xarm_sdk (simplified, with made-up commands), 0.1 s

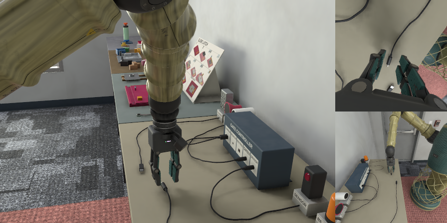R 668 -67 60, 0 0 -100, -99 15 0, 38. Base. Camera 331 -754 557, 42 83 -37, 89 -45 -1
arm.set_servo_cartesian([668.3, -66.6, 60.3, 179.9, 0.1, -98.3])
arm.set_gripper_position(292)
base.move(0.0, 0.0, 0.0)

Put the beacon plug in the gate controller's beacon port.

arm.set_servo_cartesian([669.4, -66.4, 50.1, 180.2, -0.3, -98.3])
arm.set_gripper_position(238)
base.move(0.1, 0.0, 0.0)
